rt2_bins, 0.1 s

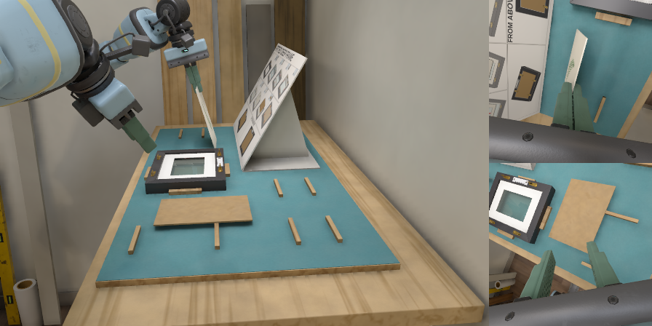R 458 -44 188, 37 45 -82, 56 -81 -19, 42. L 536 460 178, 25 1 -97, -97 2 -25, 0. Base. Camera 582 -718 384, 6 94 -34, 100 -7 -2

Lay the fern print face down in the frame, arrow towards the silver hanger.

0 128 128 128 128 128 128 157 127 125 133 127 128 130 255 128 128 128
